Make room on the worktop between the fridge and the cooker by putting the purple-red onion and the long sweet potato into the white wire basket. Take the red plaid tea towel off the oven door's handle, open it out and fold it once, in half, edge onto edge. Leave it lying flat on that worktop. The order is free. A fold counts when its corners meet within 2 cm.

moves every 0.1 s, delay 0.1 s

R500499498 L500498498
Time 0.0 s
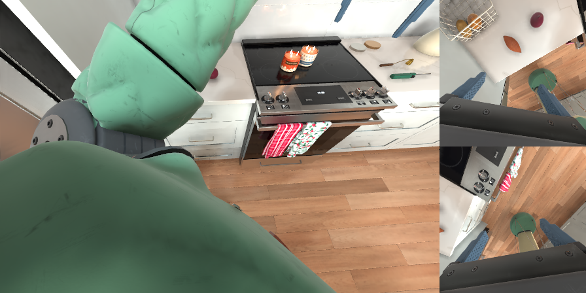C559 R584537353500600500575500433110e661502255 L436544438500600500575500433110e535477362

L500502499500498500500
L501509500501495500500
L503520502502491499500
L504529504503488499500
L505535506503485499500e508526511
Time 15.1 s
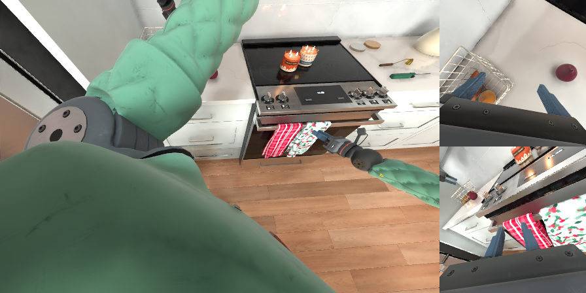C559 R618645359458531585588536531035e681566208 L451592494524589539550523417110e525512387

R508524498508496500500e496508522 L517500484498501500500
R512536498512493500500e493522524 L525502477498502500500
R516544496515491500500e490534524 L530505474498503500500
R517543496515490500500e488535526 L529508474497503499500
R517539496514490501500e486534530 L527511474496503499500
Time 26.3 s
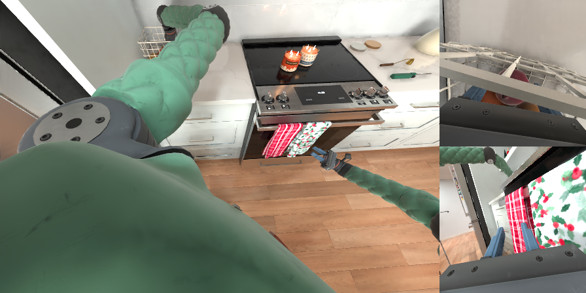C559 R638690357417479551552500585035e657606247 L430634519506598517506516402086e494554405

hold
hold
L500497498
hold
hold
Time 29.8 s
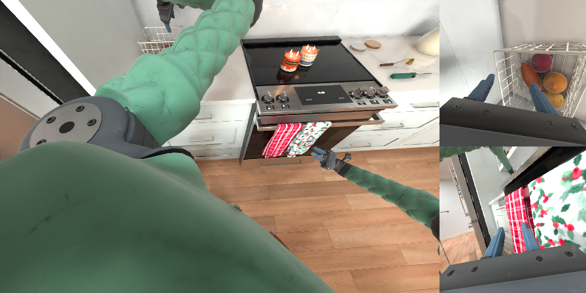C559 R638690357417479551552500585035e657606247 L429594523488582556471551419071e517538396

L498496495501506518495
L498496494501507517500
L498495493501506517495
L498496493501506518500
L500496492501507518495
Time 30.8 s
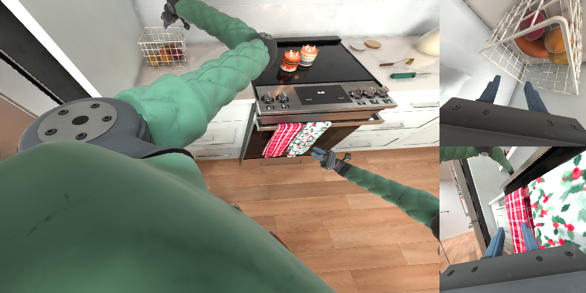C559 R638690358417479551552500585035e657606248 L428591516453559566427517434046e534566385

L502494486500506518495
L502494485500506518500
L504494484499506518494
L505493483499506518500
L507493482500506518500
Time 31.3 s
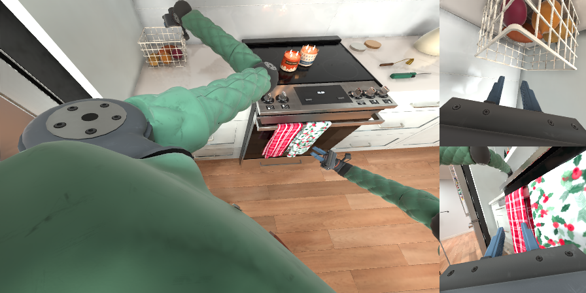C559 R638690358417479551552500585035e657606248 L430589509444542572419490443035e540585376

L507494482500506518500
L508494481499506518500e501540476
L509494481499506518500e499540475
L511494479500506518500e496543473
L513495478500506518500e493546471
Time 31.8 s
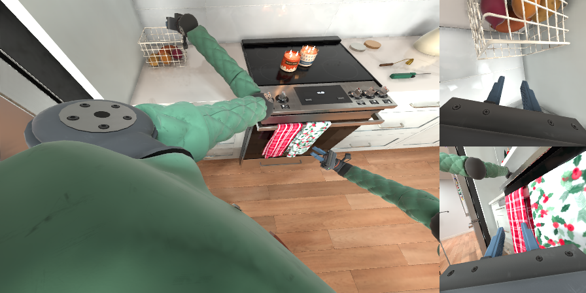C559 R638690358417479551552500585035e656606248 L435586499442523578421461453035e540608363

L514495478500506518500e490545470
L515496477500506518500e487545468
L517496476499506518500e483544467
L518498476499507518500e480543466
L519499475500507518500e477542465
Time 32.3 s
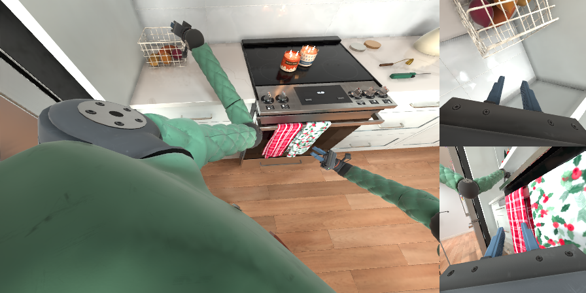C559 R638690358417479551552500585035e656606248 L444585487447505585434435462035e532635346

L521500474500507518500e474542464
L522500474500507518500e472539465
L524502473500508518500e468538463
L525502472500508518500
L524503472500507517500
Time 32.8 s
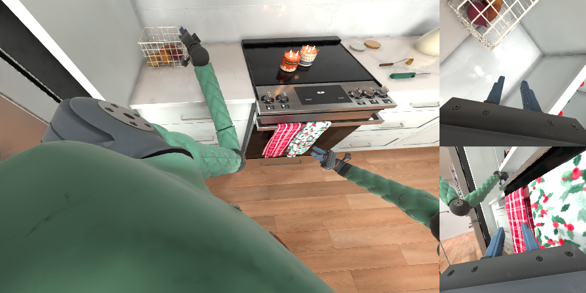C559 R638690358417479551552500585035e656606249 L457585473461489591455416471035e516658326

L525506471500507517500
L526507470500508517500e445529465
L527509469500508518500e437527465
L527510469500508518500e443521466
L527511469500509517500e451515468
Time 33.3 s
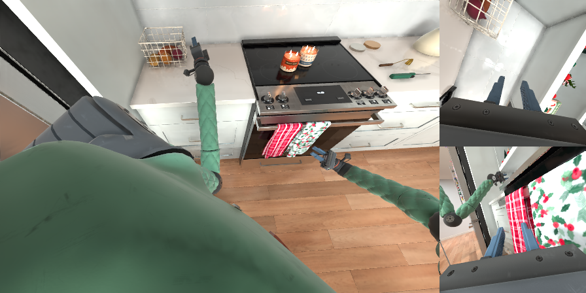C559 R638690358417479551552500585035e656607249 L473590456479480596482405476035e488676305

L528512468501509517500e452512469
L528513468501508518500e441510474
L528515467501508518500e433506477
L526516467502509517500e440502478
L526517468502509517500e451499479
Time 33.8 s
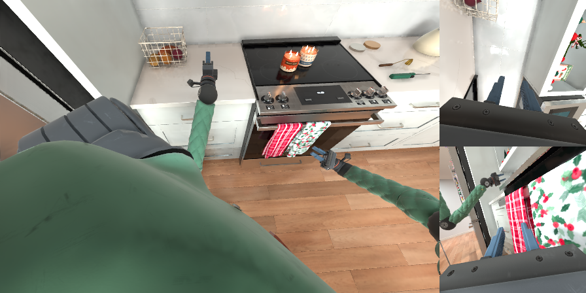C559 R638690359417479551552500585035e656607249 L489598438502475597510404475035e456682288

L527519468502509518500e455497481
L527520468503509517500e457495482
L526521469504509517500e459493484
L526522470505508517500
L526524470505508517500
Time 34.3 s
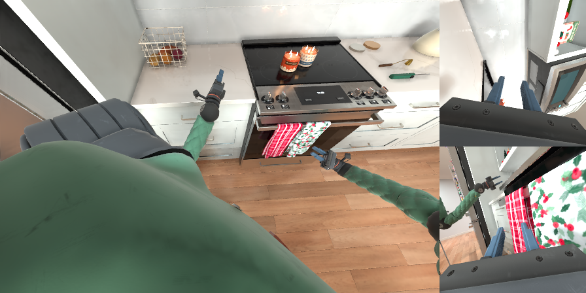C559 R639690359417479551552500585035e656607250 L504609421525474593536413466035e431680275

L526526471505509517500
L525527472506509516500e471492494
L525528473507509516500e481494492
L526529474507508516500
L527531474508509516500
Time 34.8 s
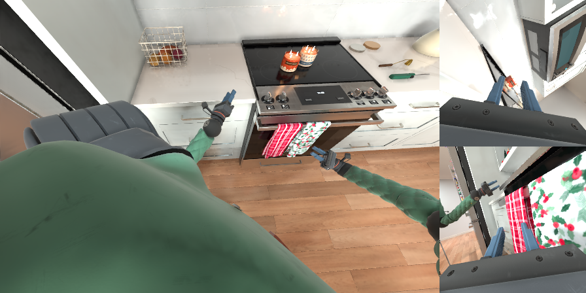C559 R639690359417479551552500585035e657607250 L520626404549476584555434449035e414675266

L527533474508509515500
L526535475508509514500
L526535476509509514500
L527537476509510514500
L529539475509510514500e506501497
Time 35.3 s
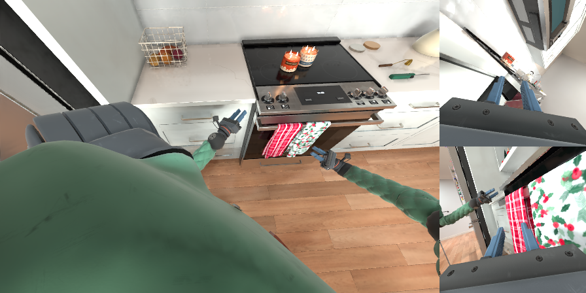C559 R639690359417479551552500585035e657607250 L533644392567479572560458432035e412674260

L528539475510510513500e510503496
L529541474510511512500e510503499
L530542473509511511500e509503502
L528540473509511510500e508503505
L526537475508511509500e507504508
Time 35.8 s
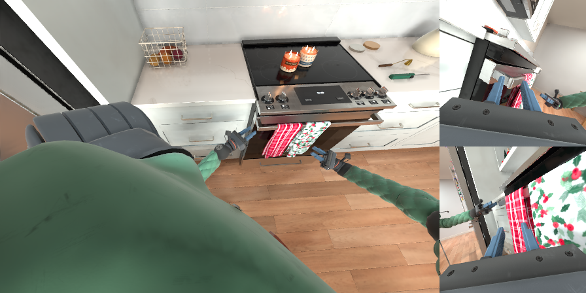C559 R639690359417479551552500585035e656607250 L550667378583484553552485416035e418675255

L523533477507510508500e506504510
L517525482505508506500e504503510
L510516488503505504500e502502509
L505507494502502502500e500501508
Le500501507
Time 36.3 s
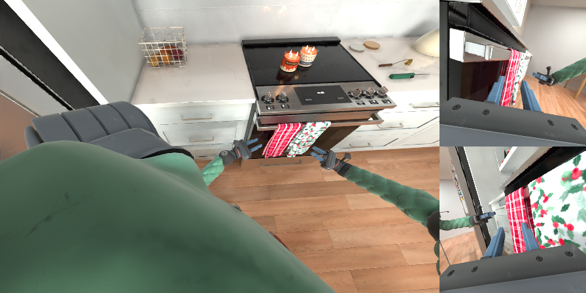C559 R639690359417479551552500585035e656607250 L560682368591489540540500408035e421676256

L499499500
hold
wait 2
L498499500
L498500501
L498500501
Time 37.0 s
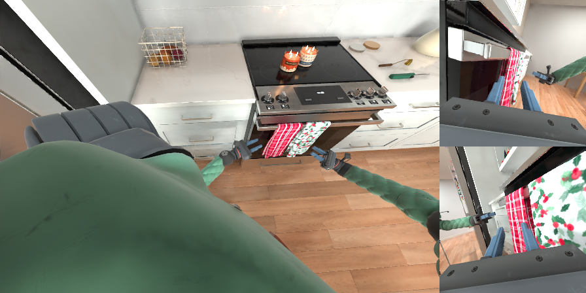C559 R639690359417479551552500585035e656607250 L560682368591489540540500408035e421676256

hold
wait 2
R499500500 L499500500
R499503500e495510506 L499504500e501506505
R499508499e496514505 L499509500e500512506
R499513499e496519504 L499514500e500517505
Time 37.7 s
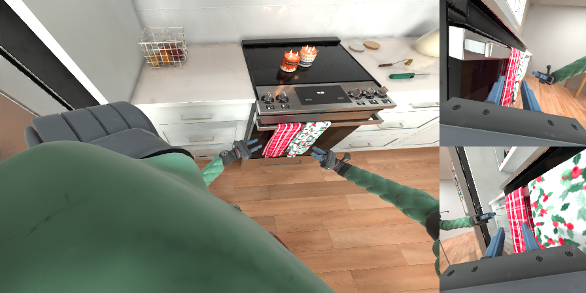C559 R639690359417479551552500585035e656607251 L560682368591489540540500408035e421676256

R499517500e495524504 L499517500e502520504
R499521500e494528504 L499521500e503522503
R499525499e492531505 L499525500e505523501
R499522499e492529505 L499523500e505522501
R499519499e494526504 L499521499e503521503
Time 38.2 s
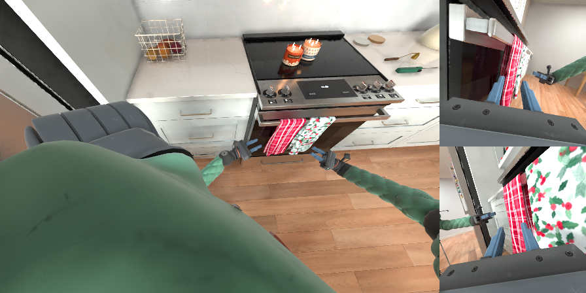C559 R639691359417479551552500585035e655608251 L559683368591489540540500408035e422676256

R499518499e495525504 L499519499e501521504
R499519500e495526504 L499519500e502522504
R499519500e495526504 L499520500e502522504
R499519500e495526504 L499520500e502522504
R499519499e496526503 L499519500e500522505
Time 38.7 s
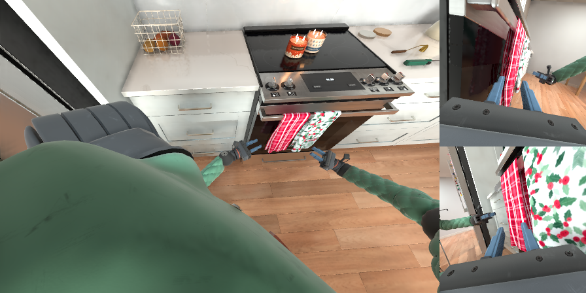C559 R639691359417479551552500585035e655609251 L560684368591489540540500408035e423676255

R499519499e495526503 L500520500e501522505
R499517500e495525504 L500519500e501521504
R499518500e494525504 L499519499e502521503
R499519500e495525504 L499519500e501521503
R499518499e495525504 L499519500e501521504
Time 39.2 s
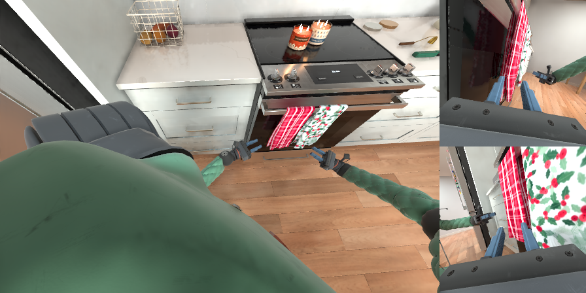C559 R639691359417479551552500585035e655609251 L560684368591489540540500408035e423676256

R499518500e495525504 L499519500e501521503
R499519500e495525503 L499519500e501521503
R499519500e496526503 L499519500e501522504
R499518499e496525503 L500518500e500521504
R499518499e496525503 L500519499e501521503
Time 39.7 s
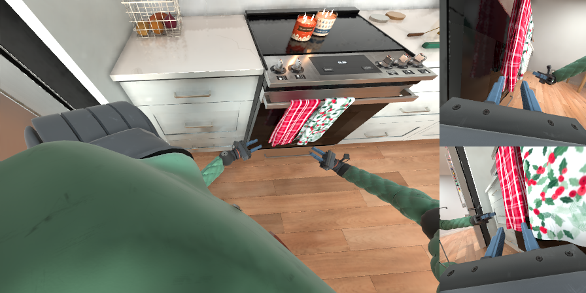C559 R639692359417479551552500585035e655609252 L560684368591489540540500408035e423676256

R499519500e495525504 L499520499e501521503
R499518500e495525504 L499519500e501521503
R499518500e496524503 L499518500e501521504
R499515499e499521502 L499515500e498521505
R499510499e500518501 L499512500e496519507
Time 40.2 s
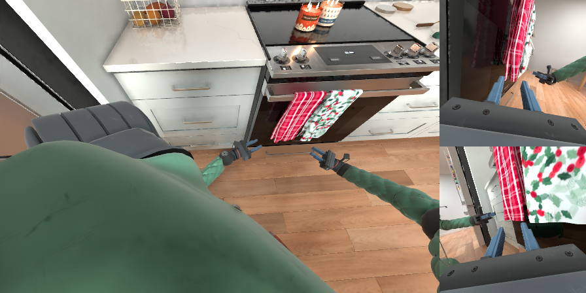C559 R639691359417479551552500585035e655609252 L560684368591489540540500408035e423676256

R500505500e498513501 L499506500e498512506
Re496508503 Le501504503
hold
hold
L500500500
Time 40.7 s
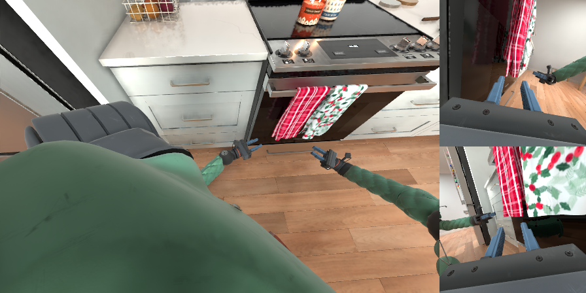C559 R639689359417479551552500585035e657607251 L560682368591489540540500408035e421676257

hold
L501500501500500500495
L506501505499501502500
L514502510498501504500
L525504517497502506500
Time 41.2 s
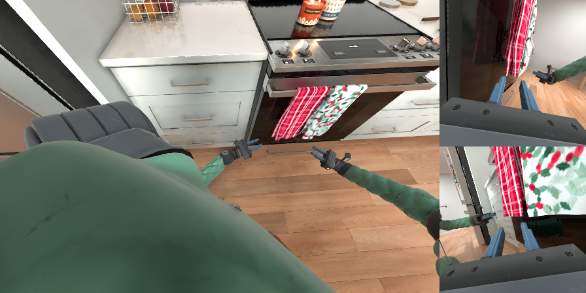C559 R639690359417479551552500585035e656607251 L561682370592491539539500408030e421676260

L532506522497502507500e491499579
L532505522497502507500e494495582
L529503517498502505500
L525501514e511498545
L522501510e522504516
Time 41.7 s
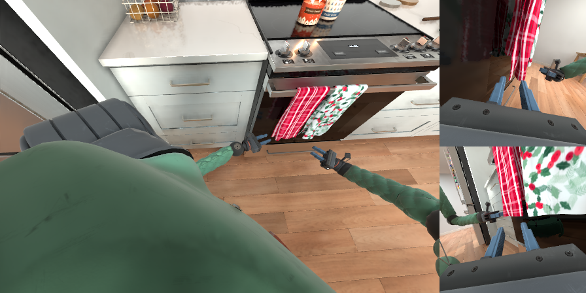C559 R639690359417479551552500585035e656607251 L577685379593502537537500407030e417675296

L519500506e523505505
L514499506500500501500e519504504
L508500503e513503502
Le507502502
hold
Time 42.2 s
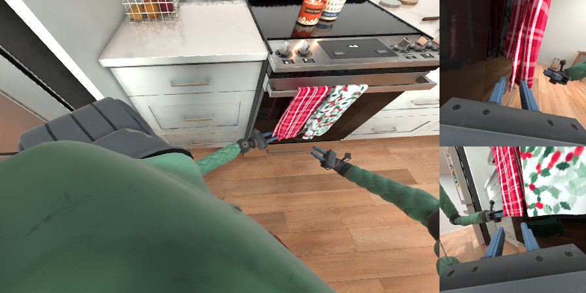C559 R639690359417479551552500585035e656607250 L586686383593504536536500407030e426677300

L499498499500500500470
hold
hold
L500499500
hold
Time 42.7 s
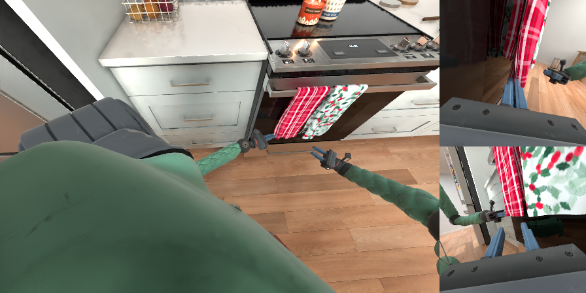C559 R639689359417479551552500585035e657607250 L586686383593504536536500407002e426677300

hold
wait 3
L493497498499499499500
L485496495498498499500
L478495492497496499500
L473494490496495499500
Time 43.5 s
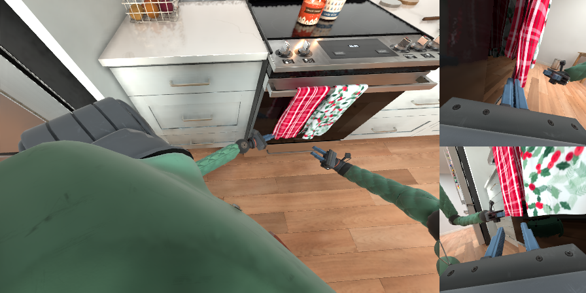C559 R639690359417479551552500585035e657607250 L583685382593504537537498407002e424677297

L471493489496495498500
L470493489496495498500
L469494490496495498500e495498459
L470494490496495498500e497497460
L471494490496495498500e495496465
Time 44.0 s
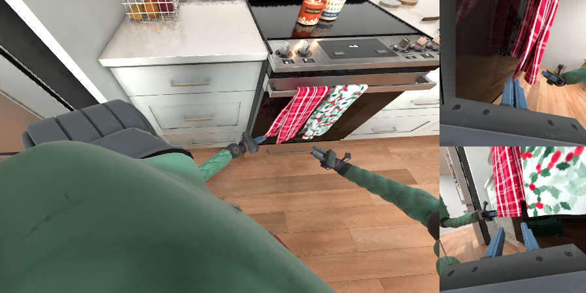C559 R639690359417479551552500585035e657607251 L568682377589505545545490411002e420677273

L474495491496496499500e496496470
L481496493497497499500e498497477
L486496495498497499500
L492498498
hold
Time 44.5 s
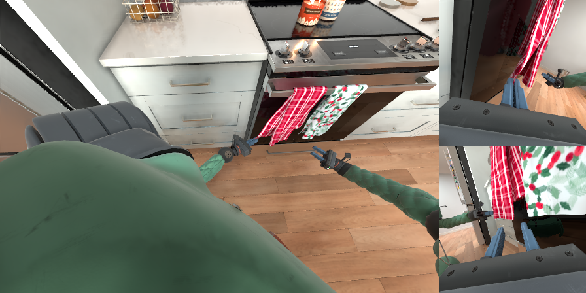C559 R639690359417479551552500585035e656607251 L555680373586506551551484416002e417675258

hold
hold
hold
hold
hold
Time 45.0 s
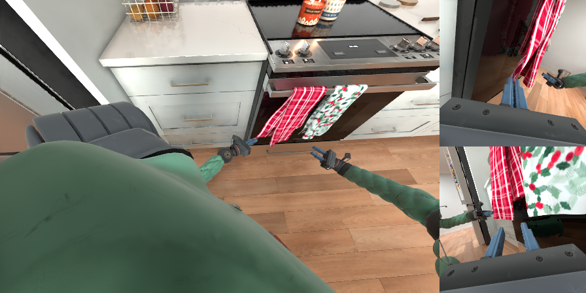C559 R639690359417479551552500585035e656607251 L555680373586506551552484416002e417675257

L500499499
hold
L500499500
hold
hold
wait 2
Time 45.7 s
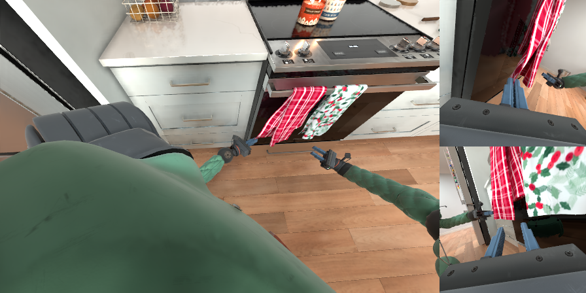C559 R639690359417479551552500585035e656607251 L555680373586506551552484416002e417675257

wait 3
R492499503500500501500
R483500508501499501500
R471500515502498502500
R463500520502497503500
R456501523502496504500
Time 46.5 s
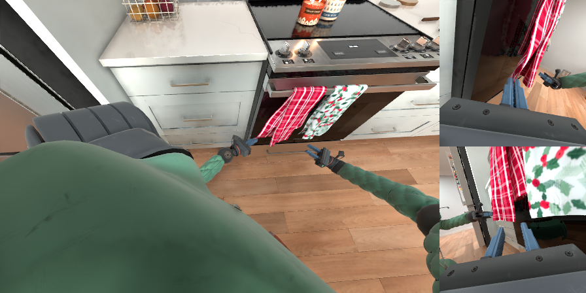C559 R630690364416476549550500586035e654609254 L555680373586506551552484416002e417675257

R454501524502496504500
R457499522502497503500e473514526
R461497520501498503500e477510523
R470494515
R475493511
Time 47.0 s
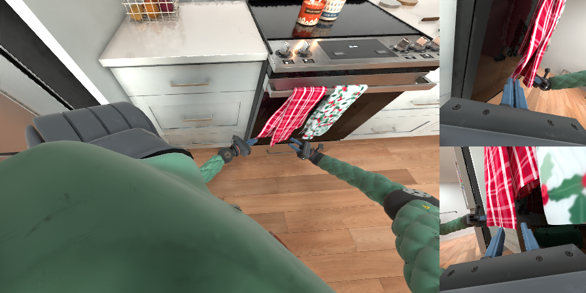C559 R608690376415469543545500589035e642615266 L555680373586506551552484416002e417675257

R483492508501500500500
R486494506
R492496503
hold
hold
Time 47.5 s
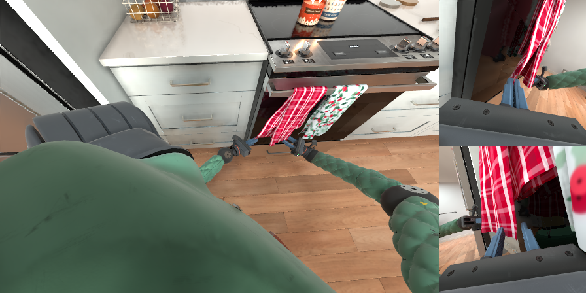C559 R601688380415469543545500589035e641615268 L555680373586506551552484416002e417675257

R500498499500500500465
hold
hold
hold
hold
hold
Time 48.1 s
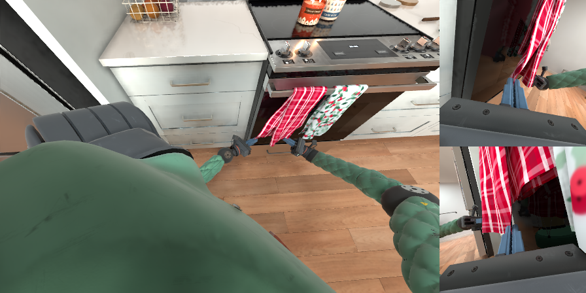C559 R601688380415469543545500589002e641614268 L555680373586506551552484416002e418675257

hold
hold
hold
hold
hold
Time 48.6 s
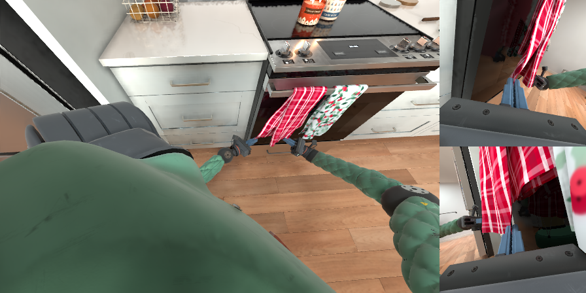C559 R601688380415469543545500589002e641614268 L555680373586506551552484416002e417675257

hold
hold
R498497493497500501500 L497497500498500499500
R497494485494500502500 L495495502495501498500
R497491476491500504500 L493492503492502497500
R496487471488500505500 L491489504489502496500
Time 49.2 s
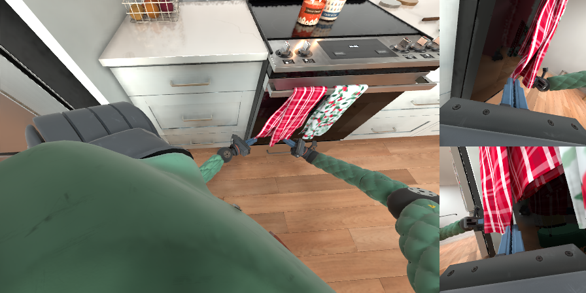C559 R600687376416469545545507589002e648611262 L554679373586507550550478416002e418675256

R498481471485500507500 L491484504486502496500
R502474476485500508500e527474478 L491480503485501496500e526504484
R505470482485500509500 L491479502485501496500e526504487
R507466486484500510500 L492476502485501496500e524503492
R507466488485500509500 L493476502486501497500e521503497
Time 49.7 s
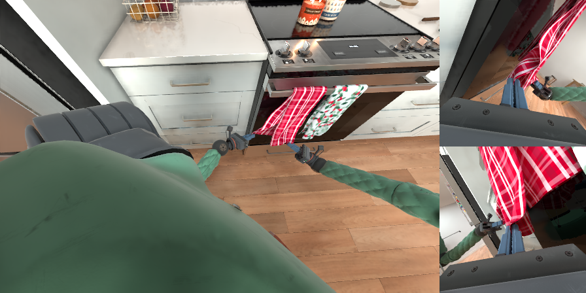C559 R600676364421471553543534583002e661599251 L550671375588513545546455423002e427676249

R508465489485500509500 L492477501485501497500e519503500
R508465488485500510500 L492476501485501496500e517504503
R507467488485500510500 L493475501485501496500e515504506
R508467489485501509500 L493476501485502497500e514504509
R508466489486501509500 L493477501486502497500e512504511
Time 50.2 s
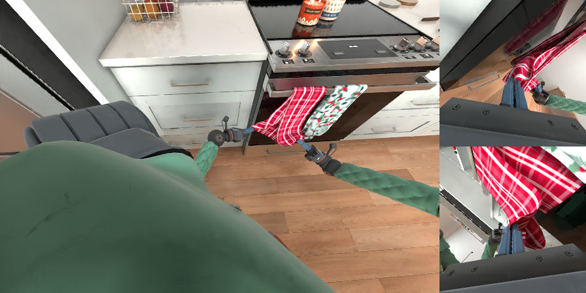C559 R604658358426474562534565568002e672582239 L546658376590519539541433438002e435677249

R506469489487500509500e512483473 L493478501487501496500
R505473491488500507500e510489472 L494480501488501497500
R505479493491500505500 L495484501491501498500
R502486496494500504500 L496490500494500498500
R500493498 L497495500497500499500
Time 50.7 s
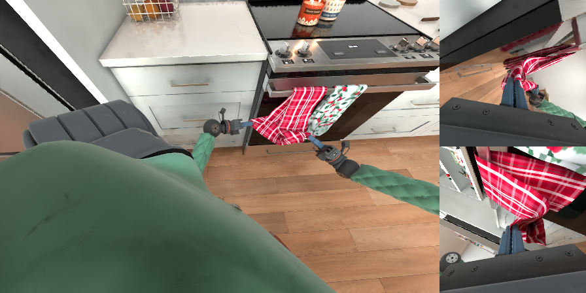C559 R608643353430479569524583551002e678571226 L543648377592523531536418455002e440679254

hold
hold
hold
R499498500 L499498500
R499496500 L499496500
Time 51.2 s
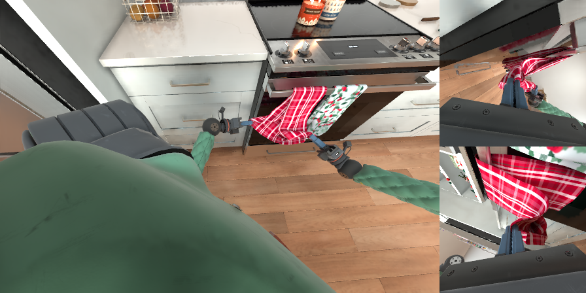C559 R608642352431479569523584548002e678570225 L542647377592523531535417457002e440679254

R499493500e499495503 L499493500e502495502
R499489500e499491504 L499490500e502490502
R499486500e499488503 L499487500e502486502
R499484500e499487503 L499485500e502485502
R499480500e499483503 L499480500e502482502
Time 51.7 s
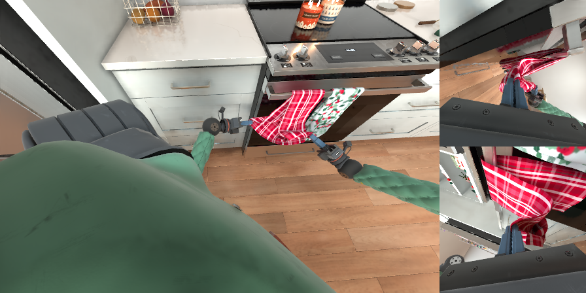C559 R608641352431479569523584548002e678570225 L542647377592523531535417457002e440680254

R499478500e499481502 L499478500e502481503
R499475500e500480501 L499475500e503481504
R499473500e500479501 L499474500e503481505
R499477499e499481502 L499478500e502481503
R499478500e499481503 L499478500e502480503
